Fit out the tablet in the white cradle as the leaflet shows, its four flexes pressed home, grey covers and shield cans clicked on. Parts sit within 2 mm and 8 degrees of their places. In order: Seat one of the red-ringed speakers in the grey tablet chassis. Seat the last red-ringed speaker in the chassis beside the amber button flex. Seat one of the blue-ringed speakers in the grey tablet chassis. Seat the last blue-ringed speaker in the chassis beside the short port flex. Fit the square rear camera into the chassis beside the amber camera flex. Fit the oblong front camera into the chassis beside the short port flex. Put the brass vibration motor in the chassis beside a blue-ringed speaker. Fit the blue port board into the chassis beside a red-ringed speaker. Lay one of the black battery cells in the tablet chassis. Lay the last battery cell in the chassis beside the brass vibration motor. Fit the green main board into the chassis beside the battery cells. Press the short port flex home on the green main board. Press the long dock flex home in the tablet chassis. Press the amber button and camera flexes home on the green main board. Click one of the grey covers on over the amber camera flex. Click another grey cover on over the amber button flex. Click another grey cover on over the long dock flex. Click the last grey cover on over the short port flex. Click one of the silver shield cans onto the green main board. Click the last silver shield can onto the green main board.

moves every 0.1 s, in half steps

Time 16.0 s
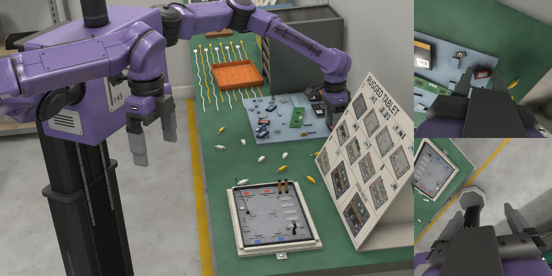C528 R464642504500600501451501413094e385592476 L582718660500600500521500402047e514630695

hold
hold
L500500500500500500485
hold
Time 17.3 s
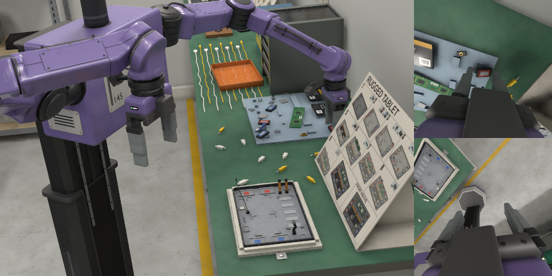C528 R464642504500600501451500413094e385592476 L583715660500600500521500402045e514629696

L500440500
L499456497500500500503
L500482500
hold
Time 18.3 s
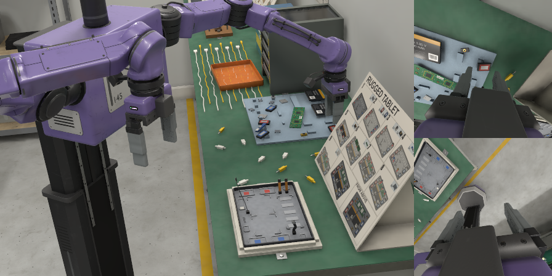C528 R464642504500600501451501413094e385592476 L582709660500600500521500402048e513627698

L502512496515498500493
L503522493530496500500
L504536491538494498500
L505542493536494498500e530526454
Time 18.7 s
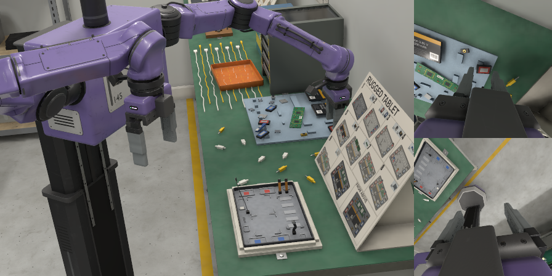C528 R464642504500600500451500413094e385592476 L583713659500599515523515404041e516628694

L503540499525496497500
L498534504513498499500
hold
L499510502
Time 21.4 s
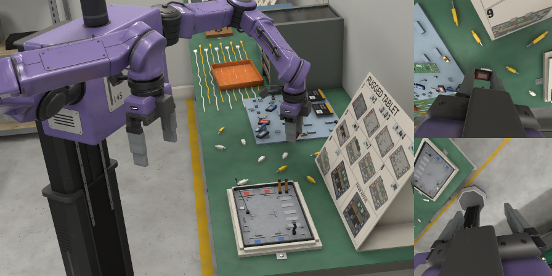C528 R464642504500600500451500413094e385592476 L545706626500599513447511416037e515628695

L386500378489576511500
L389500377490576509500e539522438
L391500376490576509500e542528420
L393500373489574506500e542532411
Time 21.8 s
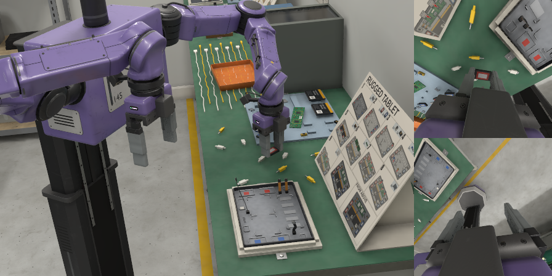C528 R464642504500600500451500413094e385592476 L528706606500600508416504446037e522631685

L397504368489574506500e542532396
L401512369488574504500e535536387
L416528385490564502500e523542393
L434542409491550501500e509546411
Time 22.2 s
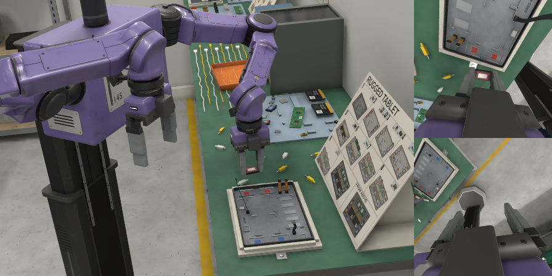C528 R464642504500600500451500413094e385592476 L513708585500600502402500482037e528637667

R500500500 L459548442494532500500
L478544469496518500500
L492532488
hold
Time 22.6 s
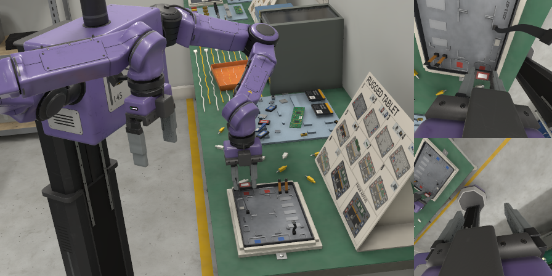C528 R464642504500600500451500413094e385592476 L509715579500600500400500493037e528642659

L501508498
hold
L500502500
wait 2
L502500496
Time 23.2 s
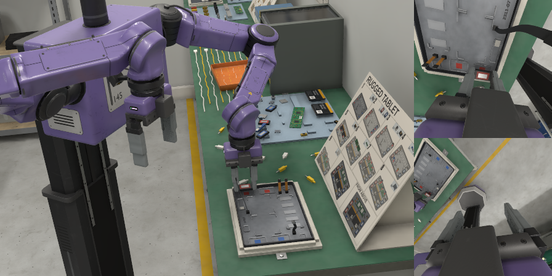C528 R464643504500600501451501413094e385592476 L509716579500600500400500493037e528643659

L504502495500498500500
L505506493
L502510496
L501514498
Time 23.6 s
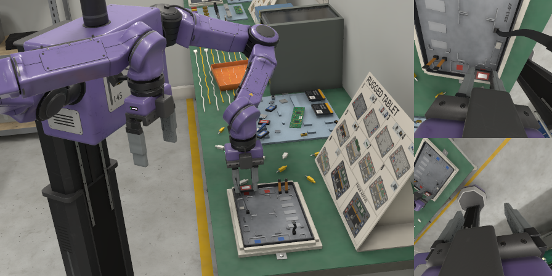C528 R464643504500600501451501413094e385592476 L509716578500600500400500492037e528643658

L500514500
L500512500
L500508500
L500506500
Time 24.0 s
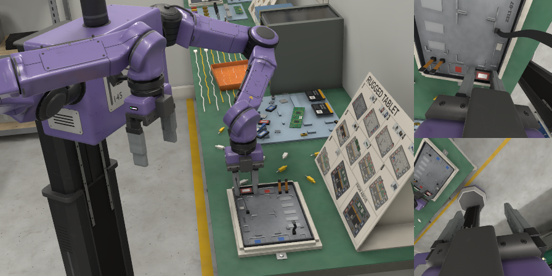C528 R464642504500600501451501413094e385592476 L509718578500600500400500492037e528644658

hold
hold
L499502502500500500510
L499502502500500500503
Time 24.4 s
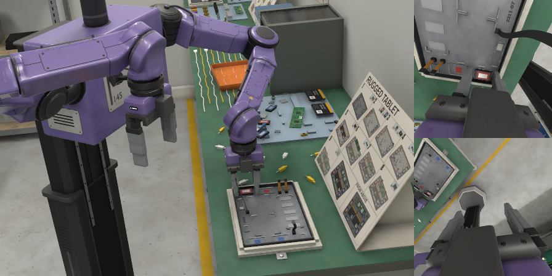C528 R464642504500600501451501413094e385592476 L509719578500600500400500492045e528644658

L500498500
L499482497e502496501
L500462500e503488503
L509442521500502500500e504474528
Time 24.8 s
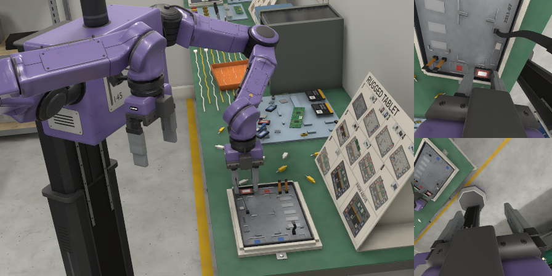C528 R464643504500600501451501413094e385592476 L509715578500600500400500492040e528643658

L520432552500504500508e500460561
L535442593500508500500e487456603
L545458625500512500500e467460636
L549478646500514500500
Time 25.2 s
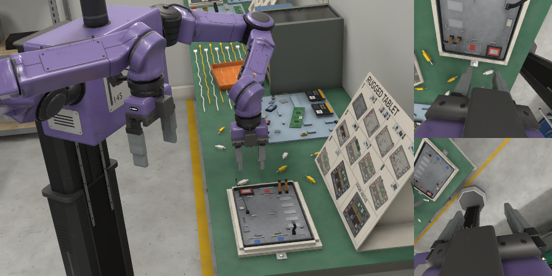C528 R464643504500600501451501413094e385592476 L515706593500600499400500497048e526637672

L548490655502514501500
L545498656502514501500
L541500656502516501500
L536500656502516501500
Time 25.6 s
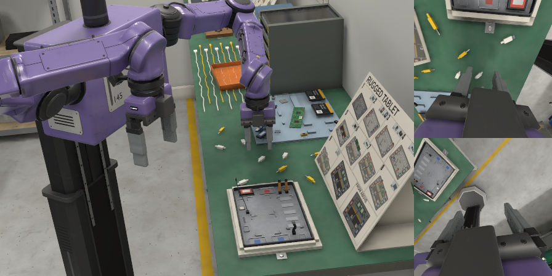C528 R464643504500600501451501413094e385592476 L521706615500600499400500504048e513629696

L534500657502514501500
L531500658502514501500
L527500659500514500500e376446574
L524500660501514498500e377446561
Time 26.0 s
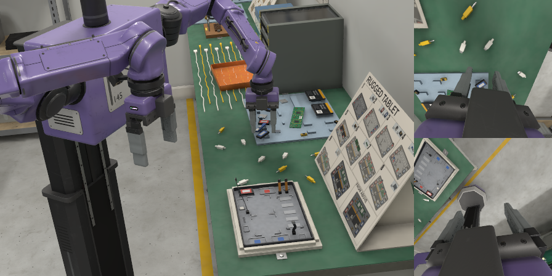C528 R464642504500600501451501413094e385592476 L527706644500600499401500513048e494621713

L520500660501514498500e384448544
L517500661503514499500
L514504658502514501500
L508510640502514501500
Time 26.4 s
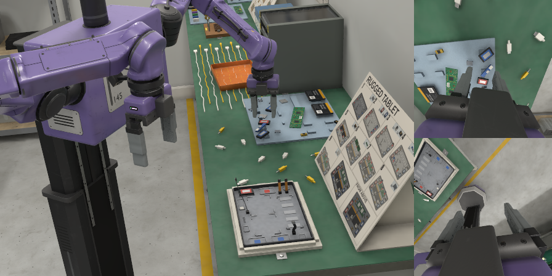C528 R464642504500600501451501413094e385592476 L529706670500600500402500521048e475613719

L506518615500512500500
L502524579
L501526548
L499520523
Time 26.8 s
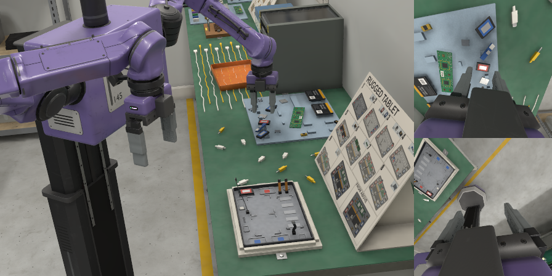C528 R464642504500600501451501413094e385592476 L530709683500600499403500525048e468612720

L500514511
hold
hold
hold
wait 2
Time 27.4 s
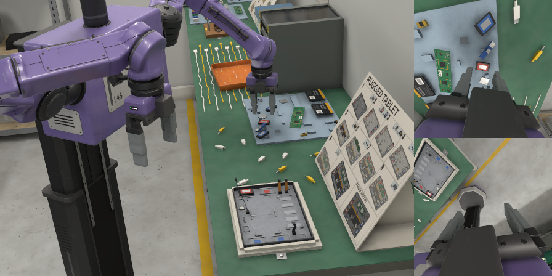C528 R464642504500600501451501413094e385592476 L530711684500600500403500525048e468612720

L500514500500500500497
L502530501
L502542501
L502544501
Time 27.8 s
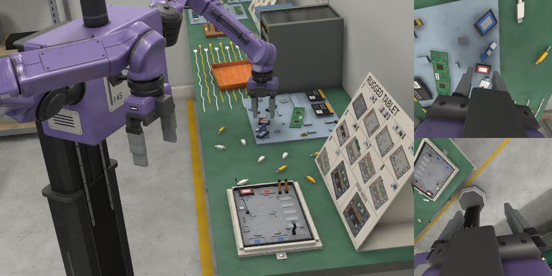C528 R464642504500600501451501413094e385592476 L530715684500600500403500525045e470613720

L500536500
L500526500
L498514499
hold
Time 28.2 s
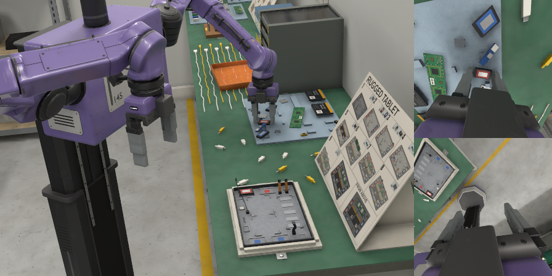C528 R464642504500600501451501413094e385592476 L530720684500600500403500525045e473614720

L500502500
hold
L500500500500500500488
hold
hold
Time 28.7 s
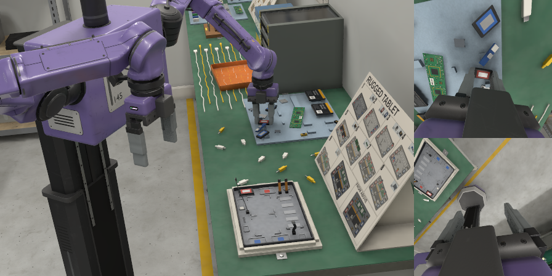C528 R464642504500600501451501413094e385592476 L530720684500600500403500525037e473614720

hold
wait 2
L500482504
L501462503
L500438480500498500500
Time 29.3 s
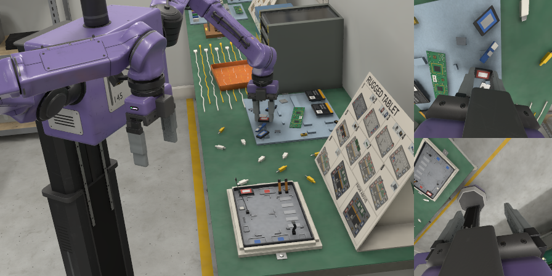C528 R464642504500600500451500413094e385592476 L530717684500600500403500525037e472614720

L496426448500494500500
L492434406500490500500
L491452371500488500500
L490474348499486502500
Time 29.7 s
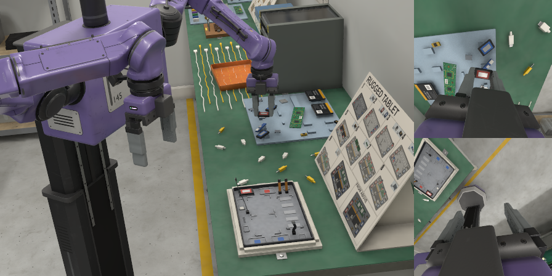C528 R464642504500600500451500413094e385592476 L529707669500600500402500520037e472613720

L489488339500486500500
L488496339500486500500
L488498339500486500500
L488500339500484500500
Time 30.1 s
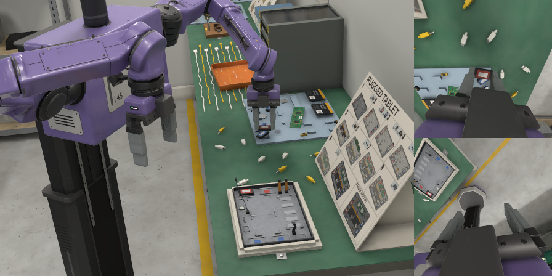C528 R464642504500600500451500413094e385592476 L528706643500600500401500512037e491620714

L489500339500484500500
L490500338498484499500
L489498339498486499500
L488498339498486499500e601550373
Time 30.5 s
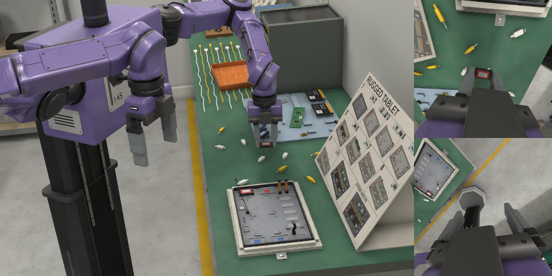C528 R464642504500600500451500413094e385592476 L526706616500600501400500503037e512628699

L488500339498486499500e589546362
L487504340498484499500e574544355
L488510352498486499500
L491524383498488499500
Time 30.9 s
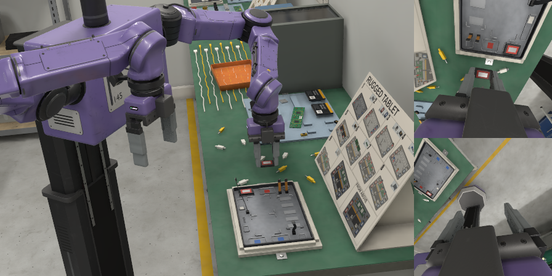C528 R464642504500600500451500413094e385592476 L525707594500600501400500496037e525635676

L494536422
L497542455
L500540474
L502532479
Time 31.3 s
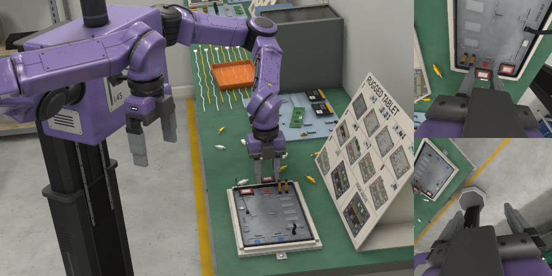C528 R464642504500600500451500413094e385592476 L524713582500600500400500493037e528639665

L502522475
L502512479e500514480
L502506486
hold
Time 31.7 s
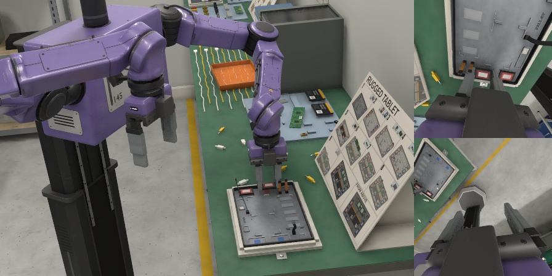C528 R464643504500600501451501413094e385592476 L524715579500600500400500493037e528641661

hold
hold
hold
hold
L494500504
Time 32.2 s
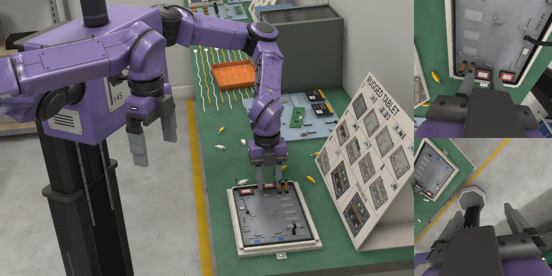C528 R464643504500600501451501413094e385592476 L525716579500600500400500493037e528641661

L490502509
L490508509
L493514506
L497516503
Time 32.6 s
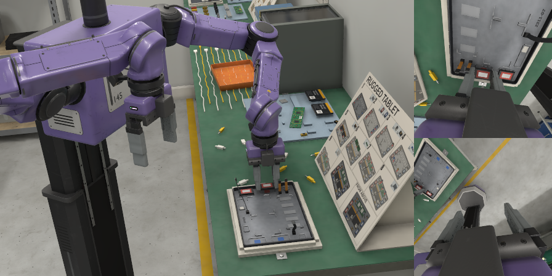C528 R464642504500600501451501413094e385592476 L523717580500600500400500493037e528641662

L500516500
L500512500
L500510500
hold
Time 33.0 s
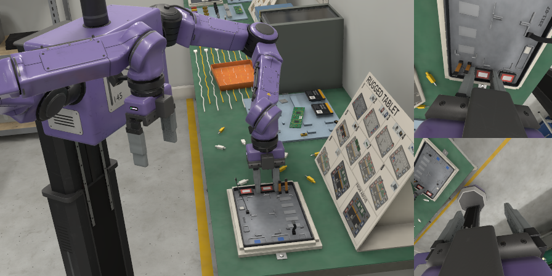C528 R464643504500600501451501413094e385592476 L523719580500600500400500493037e528642661

hold
hold
L500502500500500500510
L500498500500500500503
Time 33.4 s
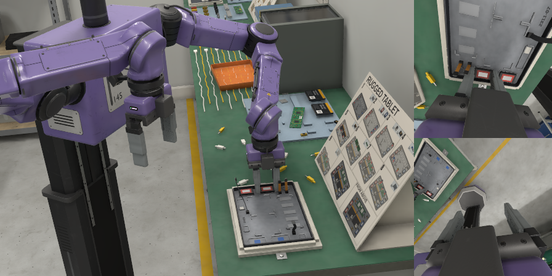C528 R464643504500600501451501413094e385592476 L523719580500600500400500493047e528642661

L499480497500502500500
L500456500e504484506
L503438529500494500500e500472537
L506430568500486500508e491464574
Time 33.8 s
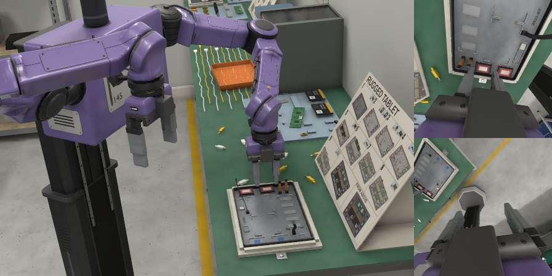C528 R464643504500600501451501413094e385592476 L523712582500600500400500492040e528640663

L510444615500478500500e473458615
L513462649500472500500e452454645
L515480667500468500500e430456657
L514492673502466501500e412454654
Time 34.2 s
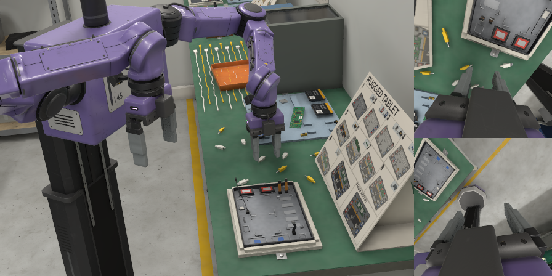C528 R464643504500600501451501413094e385592476 L525706602501600499402500479048e522633684

L512500672502466501500e395456642
L512500672502466501500
L514500673502466501500
L514500673502468501500
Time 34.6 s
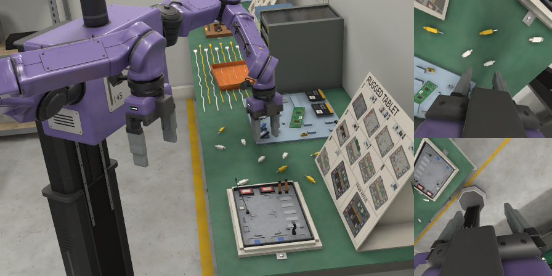C528 R464643504500600501451501413094e385592476 L528706633500600499409500459048e503625706

L514500673502468501500
L513500670502468501500
L513500670502466501500
L516500669500466500500
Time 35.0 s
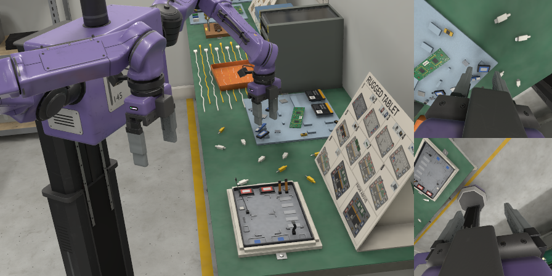C528 R464642504500600501451501413094e385592476 L529706658500600500417500445048e482616717

L515500671500466500500
L515500671500466500500
L514500673502466501500
L515502671502468501500
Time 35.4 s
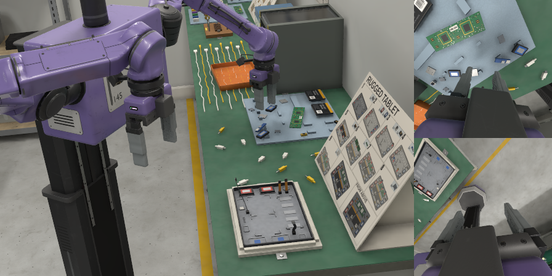C528 R464642504500600501451501413094e385592476 L532706686500600499429499430048e466611720

L513508655502470501500
L510516630501476498500
L508524590501482498500
L505526556
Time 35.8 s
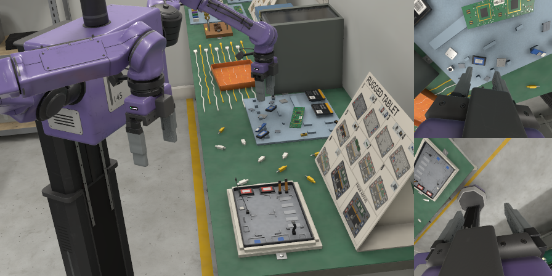C528 R464642504500600501451501413094e385592476 L533708708500600499440499420048e462611721

L502520527502494501500
L502512512
hold
hold
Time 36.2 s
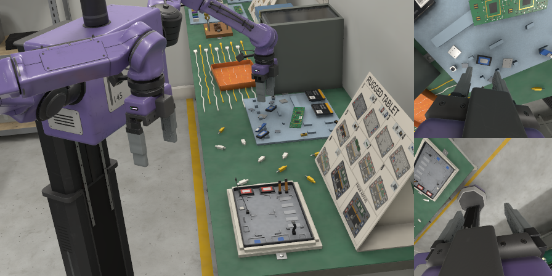C528 R464642504500600501451501413094e385592476 L534711712500600500442500418048e463612721

hold
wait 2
L500516500500500500495
L498530499
L500542500
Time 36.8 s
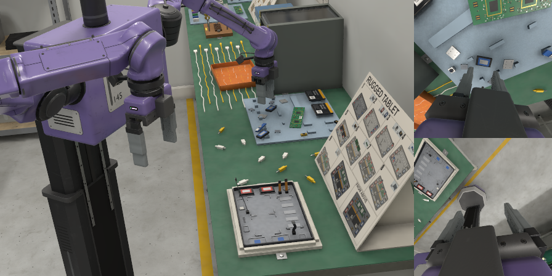C528 R464643504500600501451501413094e385592476 L534714712499600500442500418043e464612721

L500542500
L500534500
L500526500
hold
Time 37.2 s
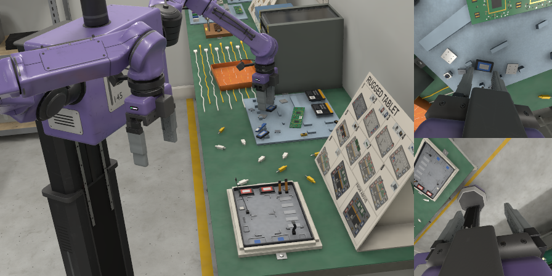C528 R464642504500600501451501413094e385592476 L534719712499600500442500418043e467614720

hold
L498502499
hold
L500500500500502500490
L500500500
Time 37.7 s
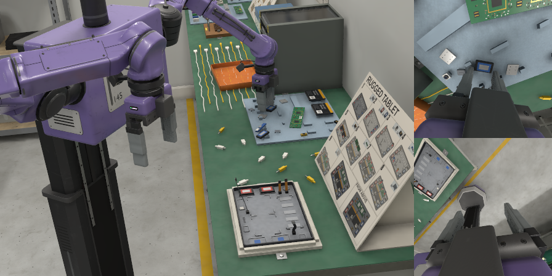C528 R464642504500600501451501413094e385592476 L534720712500600500442500419037e467614720

hold
hold
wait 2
L501478503
L499458502
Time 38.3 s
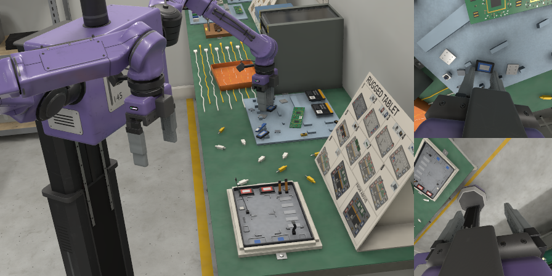C528 R464643504500600501451500413094e385592476 L534719712500600500441500419037e467614720

L497436477500502500500
L492426442500506500500
L488436395500514500500
L483454360500520500500
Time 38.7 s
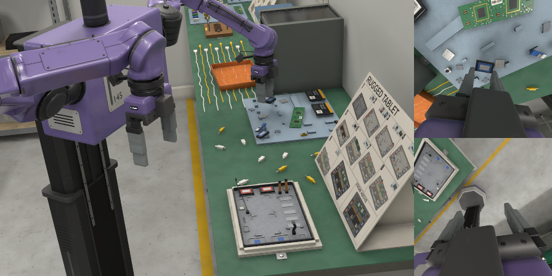C528 R464642504500600500451500413094e385592476 L533709705500600500439500421037e463611720

L479476339500522500500
L477490332499524502500
L477498332497524501500
L477500332497524501500
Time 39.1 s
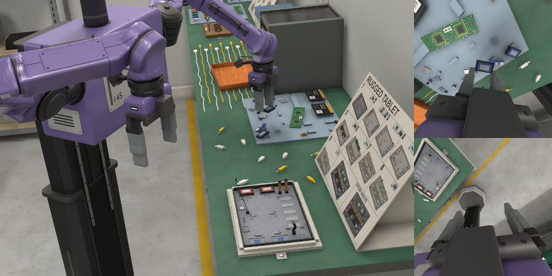C528 R464643504500600500451500413094e385592476 L530706678500600501429500429037e469611720

L477500332498524499500
L477500332500524500500
L477500332500524500500
L479500333500524500500
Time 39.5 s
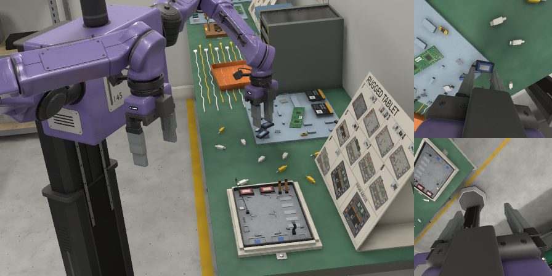C528 R464642504500600500451500413094e385592476 L526706651500600501420500440037e487617716

L479500333498524499500
L479498333498522499500
L477498332498522499500
L477498332498524499500e614558372
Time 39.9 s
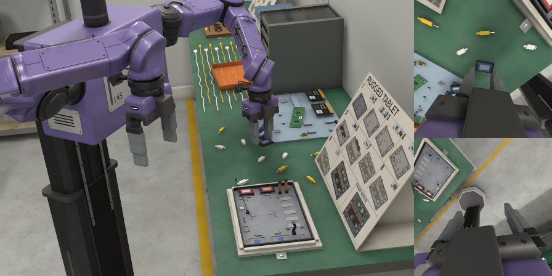C528 R464642504500600500451500413094e385592476 L523706623500600501413500450037e508627702

L477498332498524499500e602552361
L477500332498524499500e588548348
L477500332498524499500e573538337
L477500332498524499500e556530335
